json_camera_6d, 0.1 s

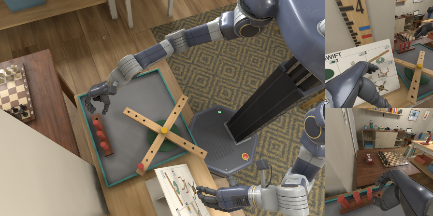R -253 10 877, -14 79 60, -98 -20 4, 28, tips 15 25 124, 24 69 125, 6 68 125, -10 40 66, -22 39 60. L 176 252 745, -23 -5 97, 91 -36 20, 96, tips 15 12 123, 21 -106 124, 4 -106 125, -13 -107 122, -28 -104 102. Base. Camera 985, 4 -39 -92
{"right": {"position": [-0.253, 0.010, 0.877], "rotation": [-0.156, 0.582, -0.798, -0.978, -0.203, 0.043], "gripper": 0.028, "thumb": [0.015, 0.025, 0.124], "index": [0.024, 0.069, 0.125], "middle": [0.006, 0.068, 0.125], "ring": [-0.010, 0.040, 0.066], "little": [-0.022, 0.039, 0.060]}, "left": {"position": [0.176, 0.252, 0.745], "rotation": [-0.339, -0.932, -0.127, 0.913, -0.358, 0.195], "gripper": 0.096, "thumb": [0.015, 0.012, 0.123], "index": [0.021, -0.106, 0.124], "middle": [0.004, -0.106, 0.125], "ring": [-0.013, -0.107, 0.122], "little": [-0.028, -0.104, 0.102]}, "base": [0.000, 0.000, 0.000]}

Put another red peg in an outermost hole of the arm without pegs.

{"right": {"position": [-0.263, 0.011, 0.896], "rotation": [-0.170, 0.580, -0.796, -0.975, -0.218, 0.049], "gripper": 0.028, "thumb": [0.015, 0.025, 0.124], "index": [0.024, 0.069, 0.125], "middle": [0.006, 0.068, 0.125], "ring": [-0.010, 0.040, 0.066], "little": [-0.021, 0.039, 0.060]}, "left": {"position": [0.176, 0.251, 0.744], "rotation": [-0.338, -0.932, -0.127, 0.913, -0.358, 0.195], "gripper": 0.096, "thumb": [0.015, 0.012, 0.123], "index": [0.021, -0.106, 0.124], "middle": [0.004, -0.106, 0.125], "ring": [-0.013, -0.107, 0.122], "little": [-0.028, -0.104, 0.102]}, "base": [0.000, 0.000, 0.000]}
